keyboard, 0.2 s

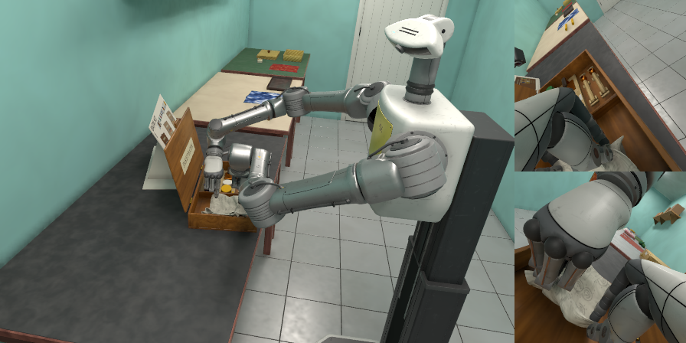R -111 793 1314, -1 98 -21, -2 -21 -98, 1, tips 15 29 134, 20 44 132, 7 49 68, -11 47 60. L -15 794 1311, -5 99 -11, -2 -11 -99, 0, tips 16 -36 135, 19 -52 135, 7 -49 67, -11 -46 60. Base. Camera 868, 3 46 89, 100 -6 0

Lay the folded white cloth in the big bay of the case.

R> d1 f17 w24 x1 L> f18 w25
